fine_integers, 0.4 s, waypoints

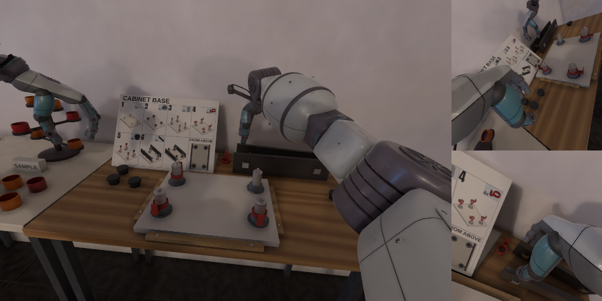R 1014 88 148, -5 10 -99, 96 28 -2, 69, tips 21 14 153, 34 102 154, 9 103 154. L 608 456 219, 0 0 -100, -93 38 0, 52, tips 21 -22 153, 34 -94 155, 9 -94 155. Camera 283 -114 436, 85 32 -43, 38 -93 5
101432,8773,14795,-18272,-24364,-784,6852,2145,1363,15279,3376,10235,15419,907,10275,15430,60830,45555,21940,-17502,26013,21,5161,2098,-2201,15294,3406,-9398,15462,868,-9405,15483

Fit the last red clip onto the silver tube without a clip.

104874,16130,8488,-19958,-23024,-1110,6881,2159,1341,15279,3375,10253,15420,905,10290,15432,60964,45606,21878,-17499,26039,54,5189,2113,-2177,15295,3402,-9407,15459,864,-9414,15479
